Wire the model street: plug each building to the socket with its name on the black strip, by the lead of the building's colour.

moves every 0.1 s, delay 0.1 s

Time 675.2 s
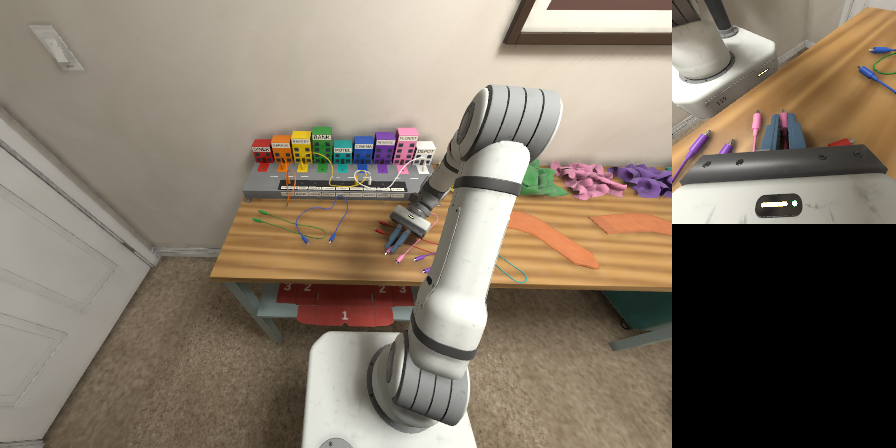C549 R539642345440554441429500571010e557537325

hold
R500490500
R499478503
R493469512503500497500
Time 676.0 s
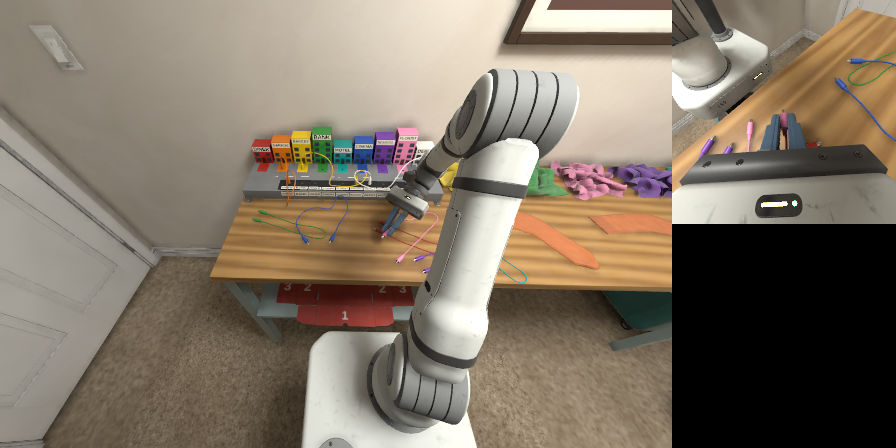C549 R532626358452573451432503573010e547527313

R479482539520505475500
R480484539520505475500
R480484538520505474500
R479485538520504474500
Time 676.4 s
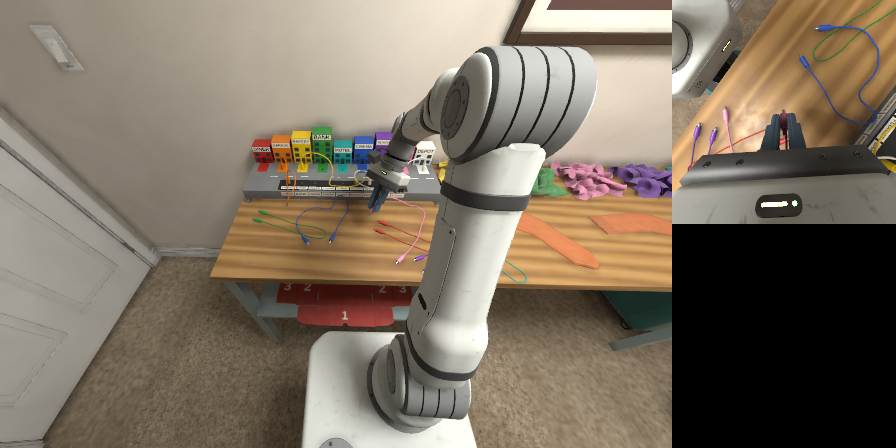C549 R525620372477594474438506578010e536522304

R479485539520504474500
R479487539520505474500
R479487540521505474500
R479487541521505475500
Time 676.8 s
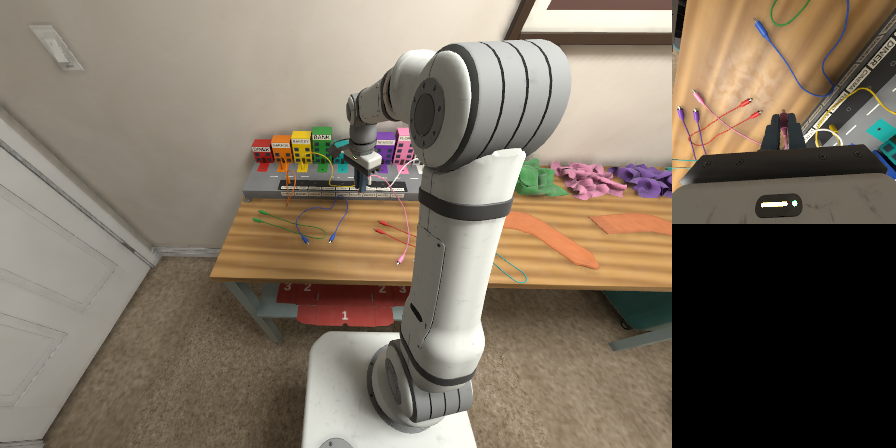C549 R516614388514599502445506584010e527522303

R479487542519504476500
R479490543515503480500
R480495541511502486500
R487504532506502493500
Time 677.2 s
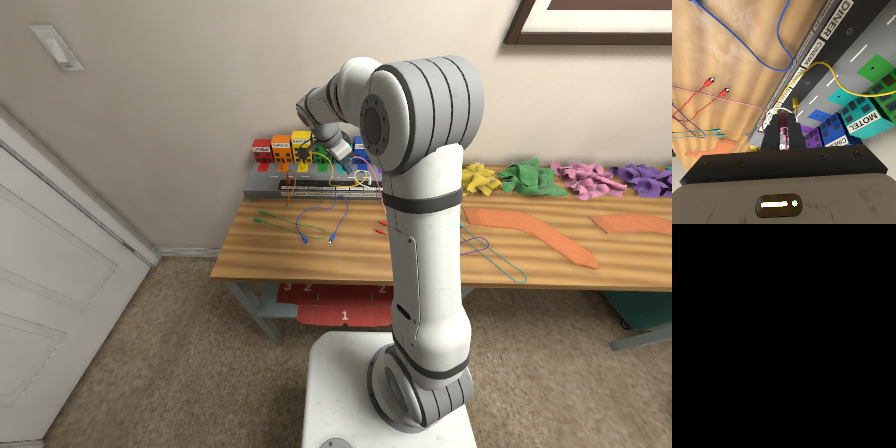C549 R506610408545586524451501587010e516529313

R495510520
R500509509
hold
hold
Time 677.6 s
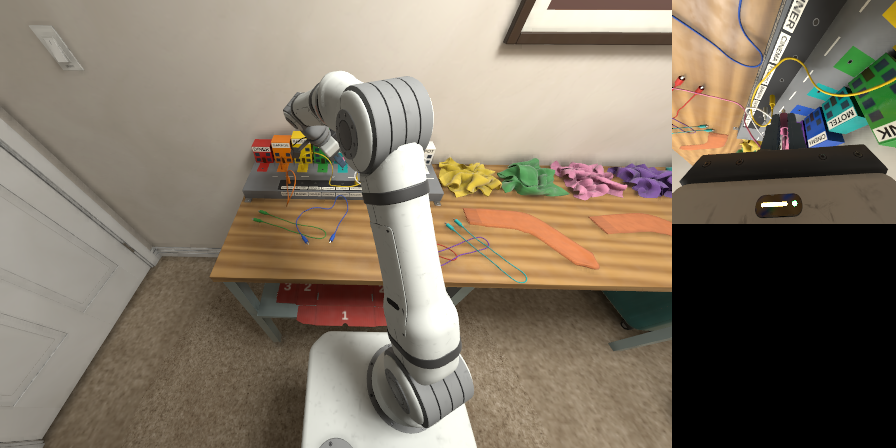C549 R505613413547584525452501588010e513533318

hold
hold
hold
R500509500
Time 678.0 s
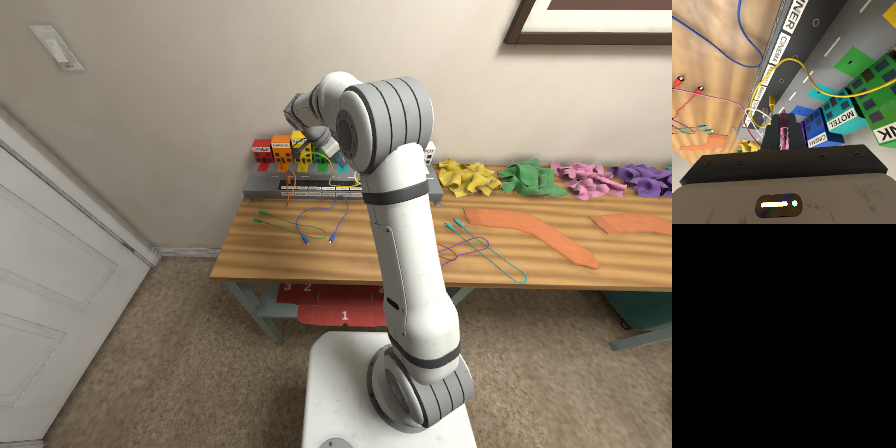C549 R505613413547584525452501588010e513533318

R500519499501500500500
R500527499
R500528499
R501526500
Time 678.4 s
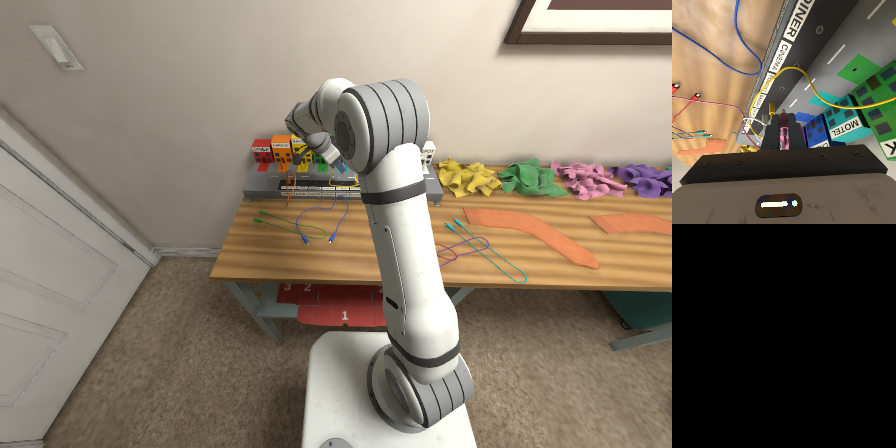C549 R505621413547584526452500588010e512535320

R500520500
R500513500
R500508500
R500507500
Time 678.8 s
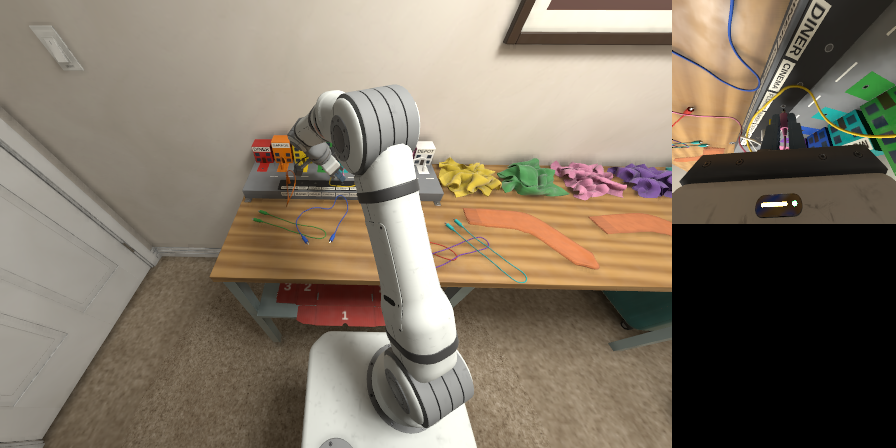C549 R505628413547584526452500588010e511536322

R500508500
R500511500
R500512500
R500513500
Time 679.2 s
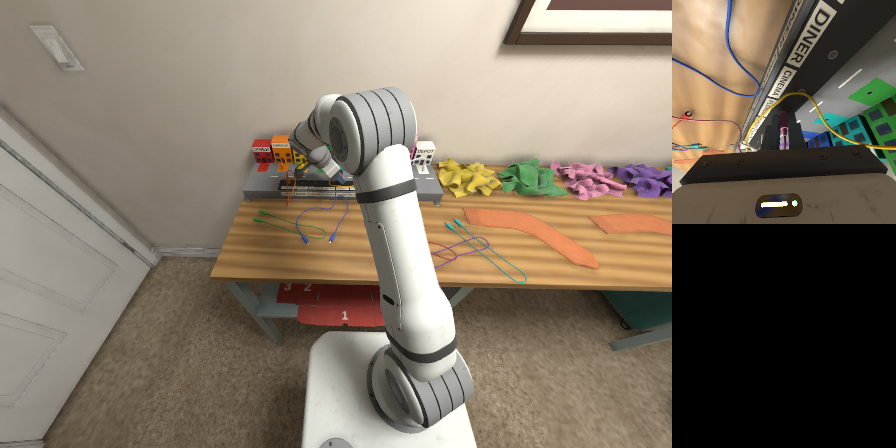C549 R505632413548584527452499588010e510537323

R500512500
hold
R500511500
R500506500
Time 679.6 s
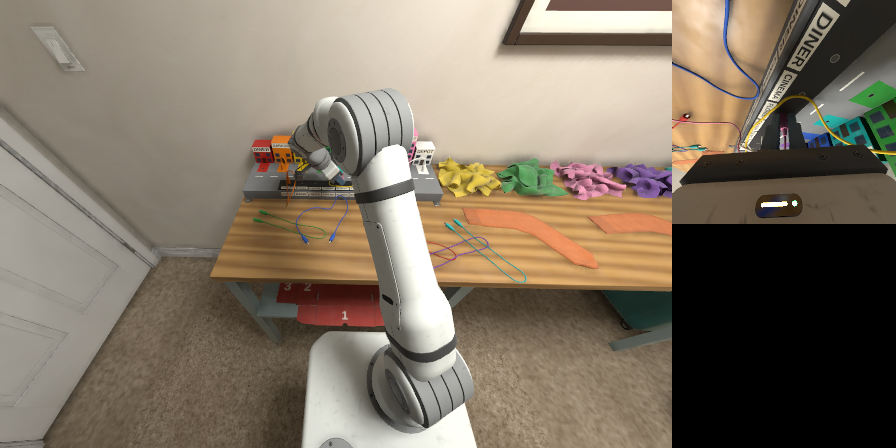C549 R505632413548583527452499588010e510538324

R500500500
R500499500
hold
hold
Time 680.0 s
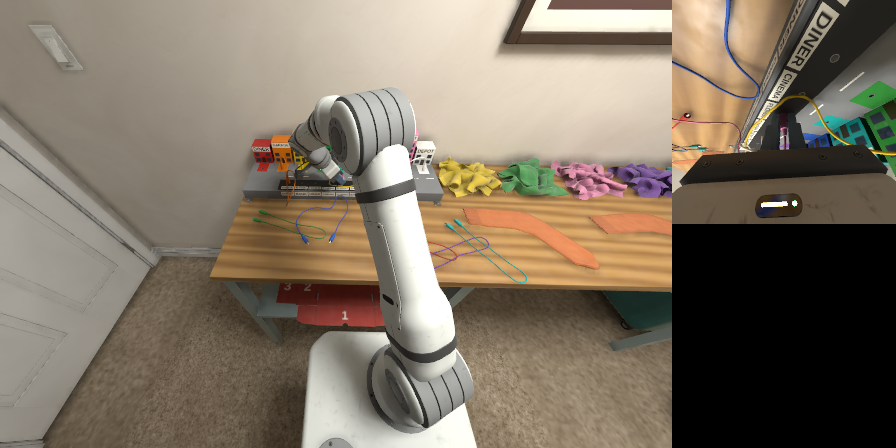C549 R505631413547584526452500588010e511537323

hold
hold
R500498499
hold
hold
R500499500
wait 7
R500500500500500500516
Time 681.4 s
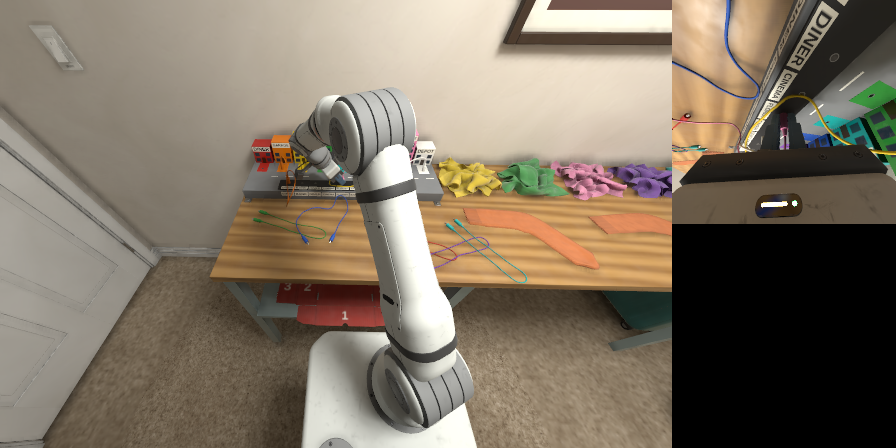C549 R505631413547584526452500588010e511537323

hold
hold
hold
R499497499
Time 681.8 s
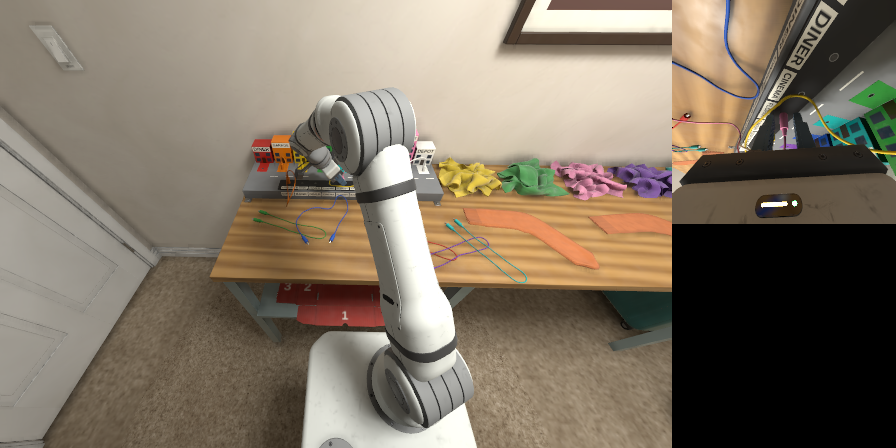C549 R505631413547584526452500588026e511537323

R494488496
R488477492
R481464488500499500500
R478457484499498501500
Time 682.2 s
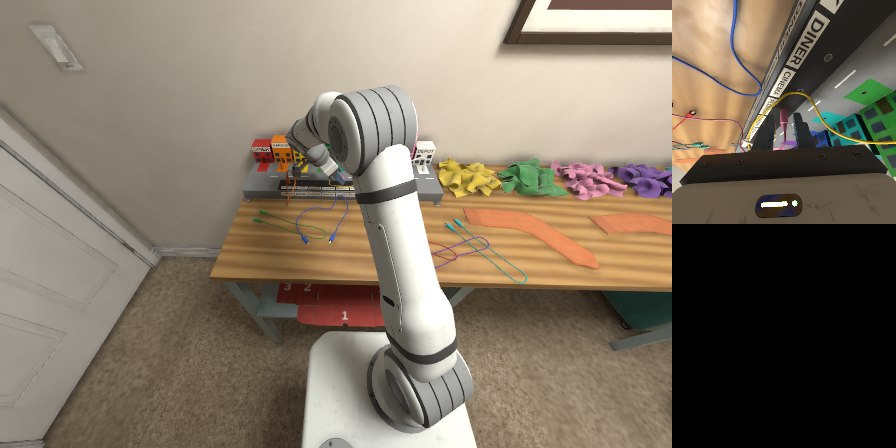C549 R502625411547584526452500588026e510534319

R485460478495496503500
R497471472490493505504
R514486466483488508500
R526498462477484511500
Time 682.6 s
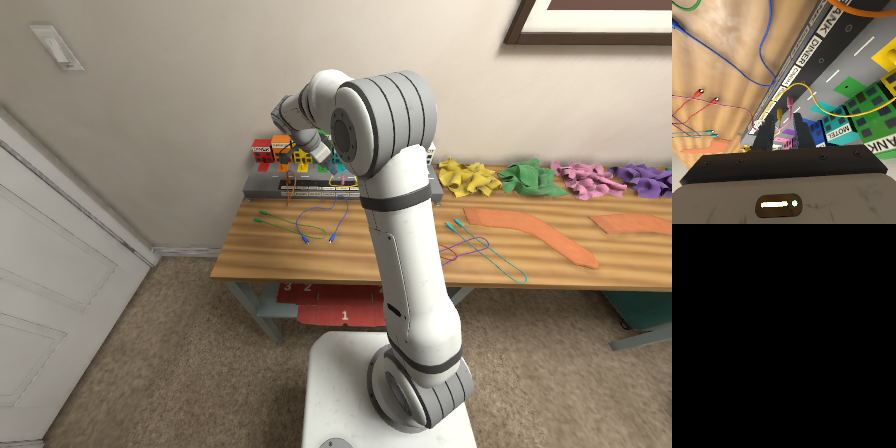C549 R499610399539590519442508581030e515527309

R533506460474482513500
R534509460473481513500
R534510459472480513500
R535511459471480514500
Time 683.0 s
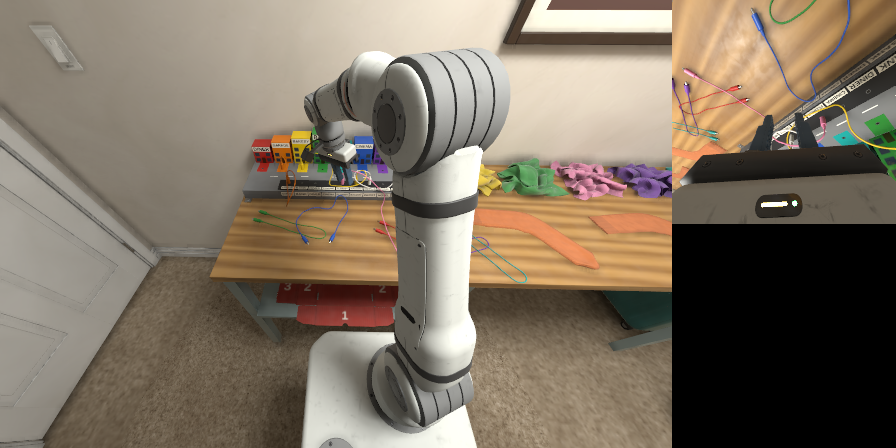C549 R512613382519598491420521557030e525523304

R535512459471480514500
R535513458471480514500
R535513458471480513500
R536513458471480513500
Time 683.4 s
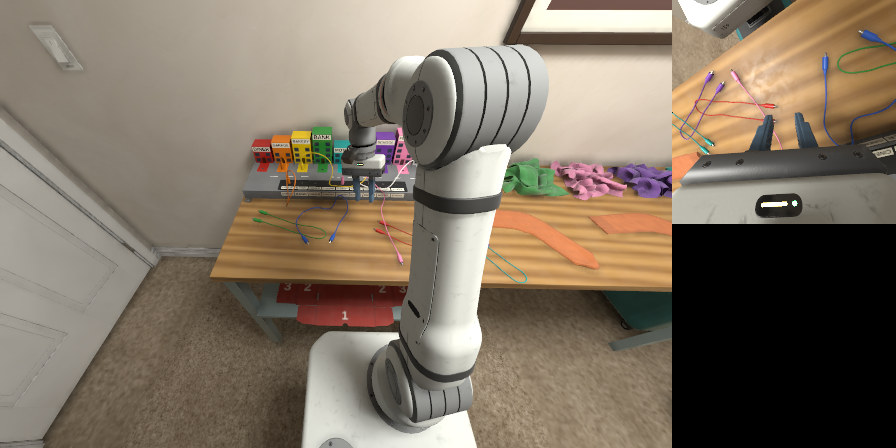C549 R524617367508592461406519527030e532524308

R536514458471480513500
R536516457473481513500
R535521458478485510500
R531524462485489506500
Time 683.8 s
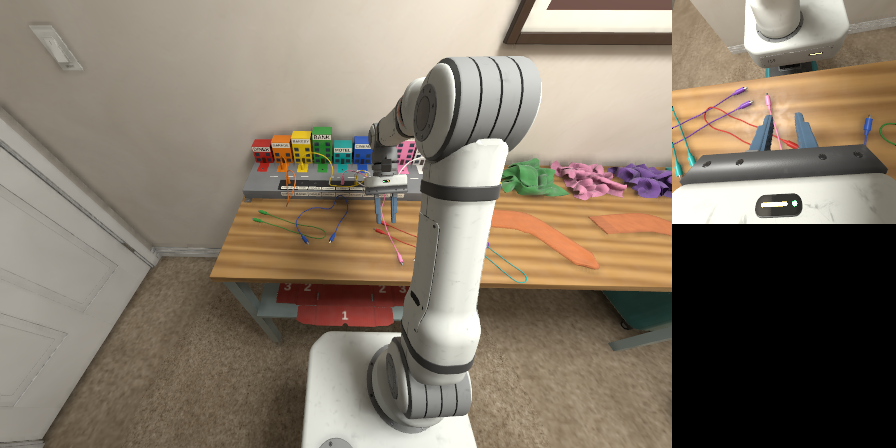C549 R539623350507572431400504495030e537527315

R520525475493494503500
R509522487
R503513496
R501505499
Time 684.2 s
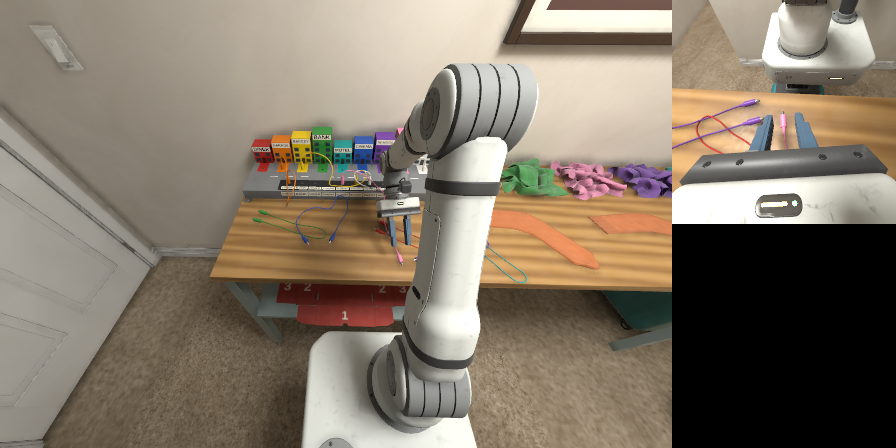C549 R546633340509566425401499488030e539529318

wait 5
R500500500
hold
hold
R501506498499500500500
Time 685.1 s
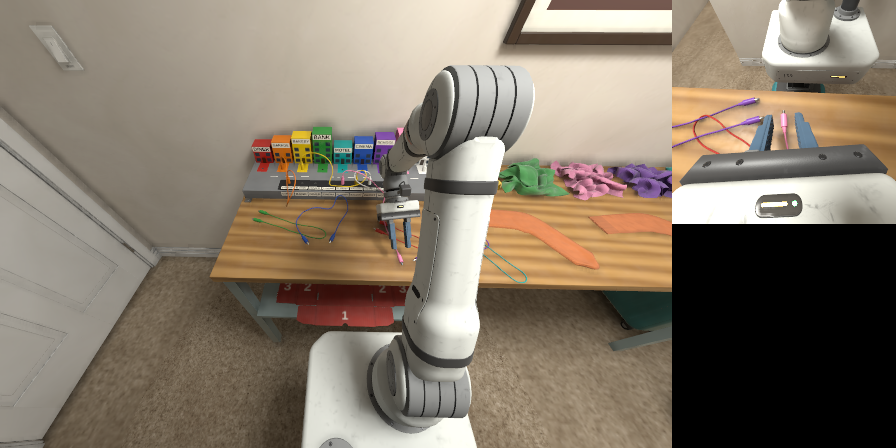C549 R546633340509566425401500488030e539529318

R501513496
R502518494
R502519493500500499500
R501516493
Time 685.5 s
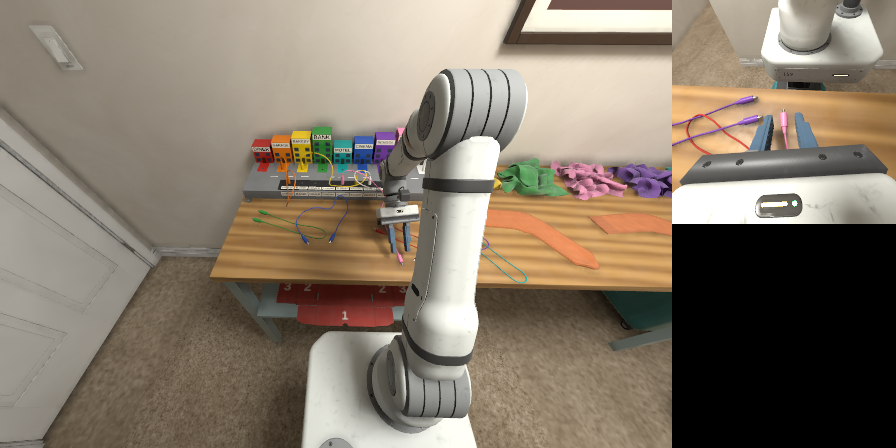C549 R546639339509565425401500488030e539531321

R500511496
R500505498
R501502499
R501501499500500500470
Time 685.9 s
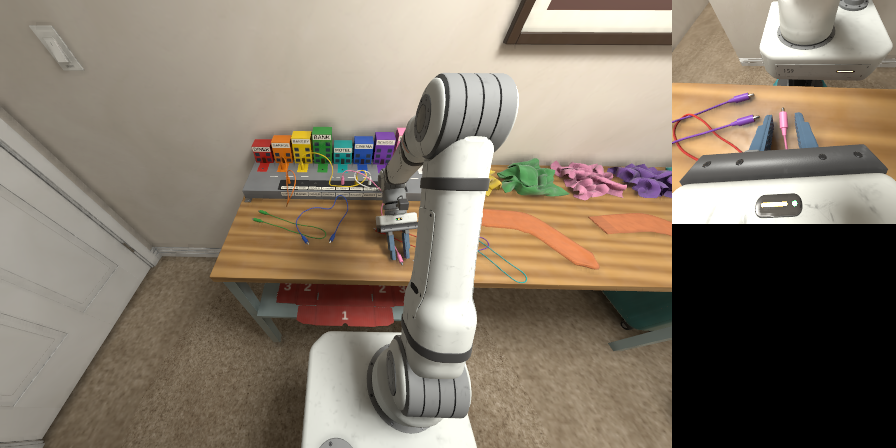C549 R547642337509565425401500488031e539532322

hold
hold
hold
hold
